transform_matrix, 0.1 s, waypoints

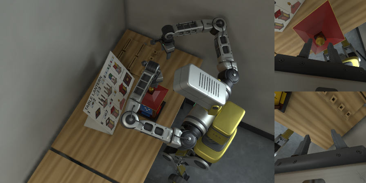R 451 -219 236, 0 0 -100, 86 -51 0, 60. L 375 46 283, 1 -1 -100, -63 -78 0, 44. Base. Camera -67 761 1856, 28 -36 -89, -81 -59 -1
right matrix: 0.513 0.858 -0.005 0.451 0.858 -0.513 -0.003 -0.219 -0.005 -0.003 -1.000 0.236; gripper: 0.060
left matrix: 0.777 -0.629 0.006 0.375 -0.629 -0.777 -0.007 0.046 0.009 0.002 -1.000 0.283; gripper: 0.044
base: 0.000 0.000 0.000

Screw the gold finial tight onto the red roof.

right matrix: 0.502 0.865 -0.003 0.450 0.865 -0.502 -0.007 -0.219 -0.008 0.001 -1.000 0.236
left matrix: 0.777 -0.629 0.005 0.373 -0.629 -0.777 -0.007 0.056 0.008 0.002 -1.000 0.317
